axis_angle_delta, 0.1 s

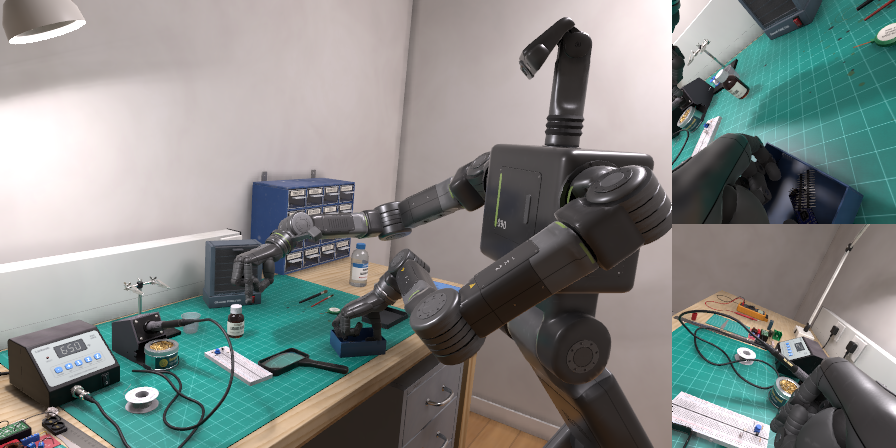R 570 -202 120, 17 40 -90, 81 46 36, 0, tips 22 44 80, 18 47 124, 6 44 74, -10 40 66, -22 38 60. L 319 -193 14, 2 5 -100, -93 38 0, 25, tips 16 -19 107, 17 -75 108, 6 -44 74, -10 -40 66, -22 -39 60. Camera 574 897 502, -17 -97 -18, -99 16 7

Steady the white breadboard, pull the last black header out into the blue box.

right position: 0.0 0.0 0.0; thumb: 0.0 0.0 0.0; index: 0.0 0.1 0.1; middle: 0.0 0.0 0.0; ring: 0.0 0.0 0.0; little: 0.0 0.0 0.0
left position: 0.0 0.0 3.6; rotation: 0.34 -0.94 0.07 0.2; gripper: 3.5; thumb: -0.1 0.9 0.6; index: -0.2 -0.8 0.7; middle: 0.0 0.0 -0.1; little: 0.0 0.0 0.0
